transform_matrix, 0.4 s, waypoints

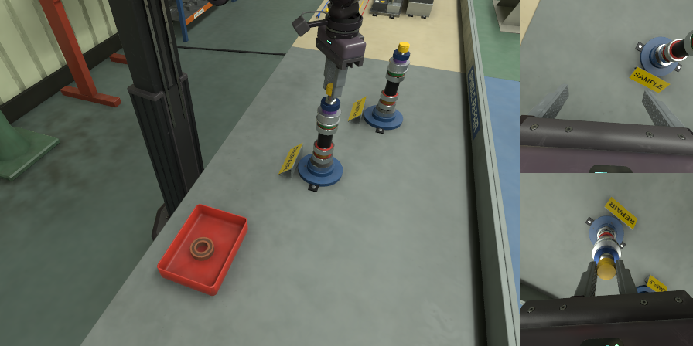R 465 -41 1077, 0 0 -100, -75 66 0, 27. L 380 365 1020, 30 17 -94, 50 -87 0, 110. Base. Camera 648 -691 1477, -35 61 -71, 88 48 -1
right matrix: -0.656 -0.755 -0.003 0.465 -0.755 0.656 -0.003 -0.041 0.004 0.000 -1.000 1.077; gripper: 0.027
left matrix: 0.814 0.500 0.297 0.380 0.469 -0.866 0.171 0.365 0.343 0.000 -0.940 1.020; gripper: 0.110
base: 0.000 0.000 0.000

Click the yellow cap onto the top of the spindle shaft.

right matrix: -0.657 -0.754 -0.001 0.465 -0.754 0.657 -0.002 -0.041 0.002 0.000 -1.000 1.065; gripper: 0.000
left matrix: 0.814 0.500 0.296 0.380 0.469 -0.866 0.172 0.365 0.342 -0.001 -0.940 1.021
